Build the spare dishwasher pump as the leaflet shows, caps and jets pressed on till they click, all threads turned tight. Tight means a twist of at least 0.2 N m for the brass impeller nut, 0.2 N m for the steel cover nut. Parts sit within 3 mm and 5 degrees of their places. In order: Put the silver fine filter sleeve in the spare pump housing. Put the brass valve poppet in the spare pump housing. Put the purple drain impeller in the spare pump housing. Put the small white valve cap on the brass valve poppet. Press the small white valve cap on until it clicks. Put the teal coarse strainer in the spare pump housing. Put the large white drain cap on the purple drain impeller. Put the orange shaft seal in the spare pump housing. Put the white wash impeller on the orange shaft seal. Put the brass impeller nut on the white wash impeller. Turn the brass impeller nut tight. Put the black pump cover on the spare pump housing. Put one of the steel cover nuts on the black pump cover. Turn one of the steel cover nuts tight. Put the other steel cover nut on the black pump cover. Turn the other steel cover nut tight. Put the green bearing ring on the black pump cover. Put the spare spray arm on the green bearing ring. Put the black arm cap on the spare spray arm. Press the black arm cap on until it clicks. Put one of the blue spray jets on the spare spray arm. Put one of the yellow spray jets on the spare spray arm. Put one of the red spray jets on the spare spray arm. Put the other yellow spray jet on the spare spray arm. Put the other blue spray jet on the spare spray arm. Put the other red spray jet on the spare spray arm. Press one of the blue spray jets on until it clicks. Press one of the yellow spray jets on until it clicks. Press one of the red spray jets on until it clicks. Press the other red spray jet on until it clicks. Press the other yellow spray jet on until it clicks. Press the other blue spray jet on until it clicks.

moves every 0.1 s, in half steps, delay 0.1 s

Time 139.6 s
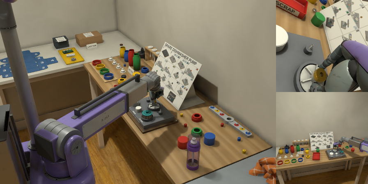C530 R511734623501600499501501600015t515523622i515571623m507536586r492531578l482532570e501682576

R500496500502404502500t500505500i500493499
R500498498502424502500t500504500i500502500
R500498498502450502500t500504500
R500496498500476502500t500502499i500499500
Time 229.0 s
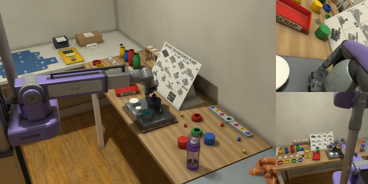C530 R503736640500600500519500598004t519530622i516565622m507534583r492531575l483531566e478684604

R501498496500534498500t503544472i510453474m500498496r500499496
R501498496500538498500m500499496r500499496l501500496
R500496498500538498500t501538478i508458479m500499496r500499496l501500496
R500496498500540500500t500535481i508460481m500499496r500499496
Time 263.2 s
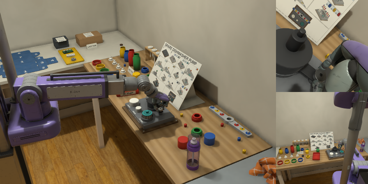C530 R519736606498600501596502529003t515530621i516565623m507532572r492528566l483531557e470683588

R498498500498602500500
R500498500498600500500t503512496i501487497
R500498500496584499500t501504499i500495499r500501500
R500498500496558499500t499500500i500501500m500500501r500500501
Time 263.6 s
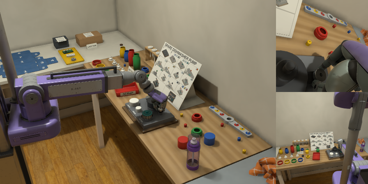C530 R519736606499600501593502463004t515530622i516565623m507533570r492528565l483531556e469683603

R500498500498514500500t500499500
R498498498500472500500i500501500
R498498498500434500500t501500499
R498498498500410500500t501498499i500503500
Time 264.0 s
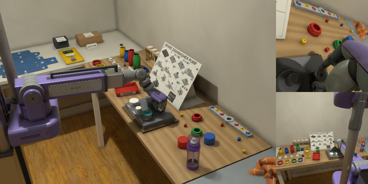C530 R519736606499600500597501475006t514528621i516567623m507533571r492528566l483531556e468683601

R498498498502400500500t500496500i500505500m500500504r500500503l500499504
R499498496502398498500t500496501i499504500m500501505r500501506l500500509
R501498496502398498500t500497501i499502500m500502511l499500507
R500498498502396498500r500500505l499502509
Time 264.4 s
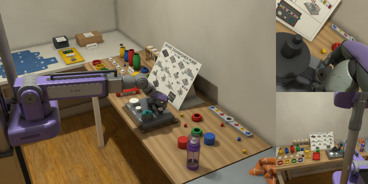C530 R519736606499600499590501544013t514524622i516572623m507534577r492529572l483530563e471683586

R500498498504398501500m500502505r499501503
R500498498504396501500t501502500m500502506r499502505l500502506
R500498498504396501500t501505500i500496500
R500496500502400500500
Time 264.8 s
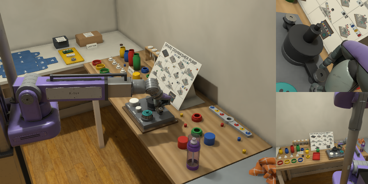C530 R519736606499600500540501592013t515526622i515571623m507536586r491531577l482532569e487684577

R500496500502416500500t500504500i500496500
R500498500502436502500t500504500i500496500
R498498498502464502500t499499500i500495499
Ri500495499
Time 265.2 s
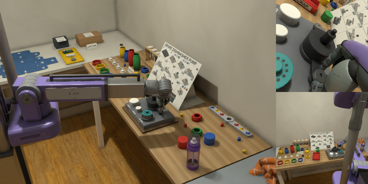C530 R519736606500600500495500600007t516529622i515566623m507536587r491531578l482532570e499684576

Rt500505499
Rt501512497i502490498m500499496r500499497l501499498
Rm500498496r500499496l502499496
Rt501510497i502489498m500498496r500499496
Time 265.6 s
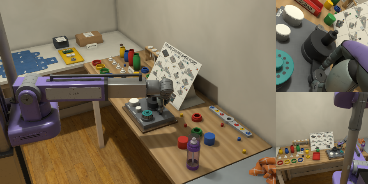C530 R519736606499600500494500600005t515530622i516566622m507535584r491531576l482531568e500684576

R498498500500504500500m500498496r500499496l502500496
R498498500500520500500i501488498m500498496r500499496l501499496
R498498500500542500500t501510497m500499496r500499496l501499496
R498498500498568500500t501511496m500499496r500499496l501499496
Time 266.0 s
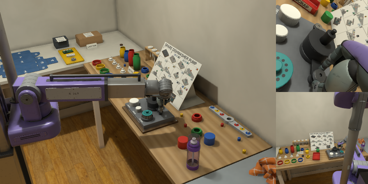C530 R519736606499600500508500600004t514530622i516564623m507533580r492529572l483530563e496684576

R498498498498588500500t502513496i502488498m500499496r500499496l501500496
R498498498500598500500t503515495i502487497m500499496r500499496
R498498498500602498500t503517494i502485496m500499496r500499496
R497498497498604498500t504518494i502483496m500499496r500500496l500501498
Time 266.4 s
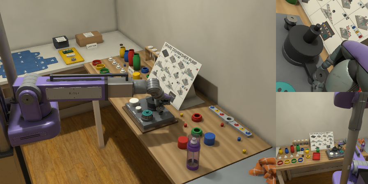C530 R519736606498600501568501574003t514530622i516564623m507532575r492528568l484530558e479684579

R496498499498602500500
R498498500498602500500m500500497r500500497
R498498500498602500500t504516494r500500497
R498498500496602499500
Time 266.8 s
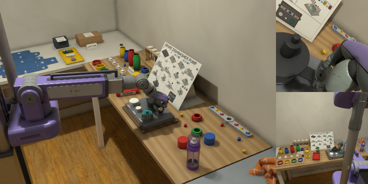C530 R519736606498600501599502511002t514530622i516564623m507532571r492528565l483531556e469683592

R498498500496598499500t503513496i502487497
R498498500497584497500t501504499i501496499r500501500
R498498500498560500500t499500500i500501500m500500501r500500501
R498498500498514500500t500499500
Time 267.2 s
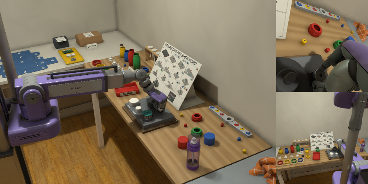C530 R519736606499600501590501456004t513529622i516565623m507532571r492529565l483531556e469683605

R498498500498472500500i500501500
R498498498500434500500t501499500i499501500
R498498498502412502500t500497500i499502500
R498498498502400500500t500494500i499505500m500501503r500500503l500499504
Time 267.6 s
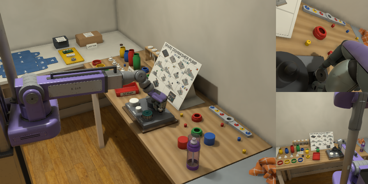C530 R519736606498600500600502491007t514528622i515568623m507532572r492528566l483531557e468683597

R500498498502398498500t501495500i500505500m500500506l499500505
R500498498502396498500t501498500i500504500m500502510r499502506l499501509
R500498498502396498500i500501500m500502506r499502506l499501508
R500498498502396498500m500501504r500502506l500501505
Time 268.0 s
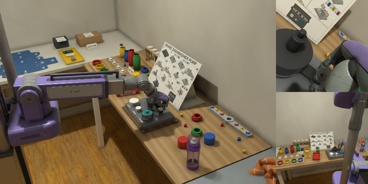C530 R519736606499600499581501559014t514523622i515573623m507534581r491530573l482531565e474683583

R500498498504396501500t500503500i500493500m499503506r500502505l500501506
R500496498504398501500t501505500i501492499r500501503
R500496498502400500500
R500498498502416500500t500505500i500496500
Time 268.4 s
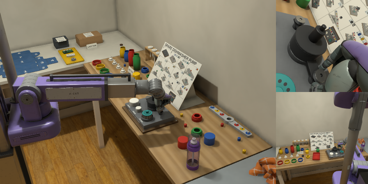C530 R519736606500600500523500597009t515528622i515566623m506536586r491531578l482532570e491684576

R498498500502438502500t500504500i500503500
R498498498502464502500t500504499i500499500
Rt501510496i502491498m500499497r500499496l501500498
Rt501517493i502484496m500498496l501499496
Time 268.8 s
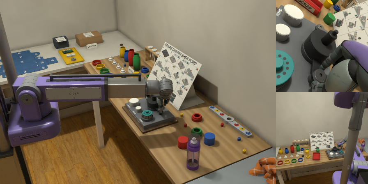C530 R519736606500600500494500600007t516529622i515567623m506536586r491531578l482532570e500684576

Ri502484496m500498496r500499496l502499496
Rt502516494i502484496m501498496r500499496l502499496
R498496500500510500500m501498496r500499496l502500496
R498496500500530500500m500499496r500499496l501499496
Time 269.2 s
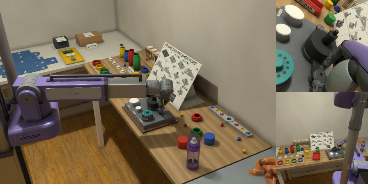C530 R519736606499600500496500600004t515530621i515565622m507534581r492530573l484531564e499684576

R498498500500556500500m500499496r500499496l501499496
R498498500498580500500m500499496r500499496l500499496
R498498500498596500500m500499496r500499496
R498498500498602500500m500499496r500499496l500501498
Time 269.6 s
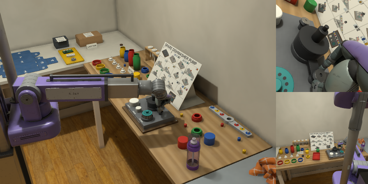C530 R519736606498600500546501589004t515530621i516565622m507533576r492529569l484530559e486684577

R498496500498602500500m500499496r500500496
R498496500498602498500
R498498500498602498500m500500497r500500497l500501499
R498498500498602498500
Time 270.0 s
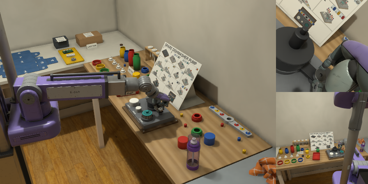C530 R519736606498600500593502537003t515530621i515565622m507532572r492529566l483531557e471683587

R498496500498602500500
R500496500498604500500t502516495m500500498r500501498
R500496500496592499500t501508498i501492499m500500499r500500499
R500496500496574499500t501500500i500499500m500500501r500500501
